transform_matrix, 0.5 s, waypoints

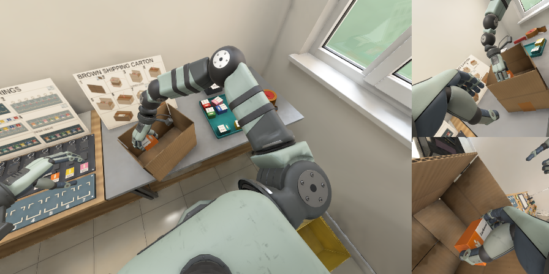R 491 17 135, 2 -4 -100, -27 96 -4, 57, tips 13 3 104, 18 73 105, 3 73 105, -11 73 102. L 415 216 270, 6 -41 -91, -70 63 -34, 48, tips 12 -9 105, 17 -69 105, 4 -69 105, -10 -71 102. Base. Head -32 58. Camera 112 -35 662, 44 -28 -85, -54 -84 0
right matrix: -0.963 -0.270 0.023 0.491 -0.271 0.962 -0.036 0.017 -0.012 -0.041 -0.999 0.135; gripper: 0.057; thumb: 0.013 0.003 0.104; index: 0.018 0.073 0.105; middle: 0.003 0.073 0.105; ring: -0.011 0.073 0.102
left matrix: -0.714 -0.697 0.064 0.415 -0.655 0.634 -0.411 0.216 0.246 -0.336 -0.909 0.270; gripper: 0.048; thumb: 0.012 -0.009 0.105; index: 0.017 -0.069 0.105; middle: 0.004 -0.069 0.105; ring: -0.010 -0.071 0.102
base: 0.000 0.000 0.000
head: -0.566 1.020

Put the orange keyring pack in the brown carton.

right matrix: -0.950 -0.310 0.047 0.490 -0.309 0.951 0.009 0.031 -0.047 -0.006 -0.999 0.031; gripper: 0.042; thumb: 0.013 0.018 0.104; index: 0.018 0.065 0.105; middle: 0.003 0.069 0.105; ring: -0.010 0.071 0.102
left matrix: -0.714 -0.697 0.065 0.415 -0.655 0.634 -0.411 0.216 0.245 -0.336 -0.909 0.270; gripper: 0.049; thumb: 0.012 -0.008 0.105; index: 0.018 -0.070 0.105
base: 0.000 0.000 0.001
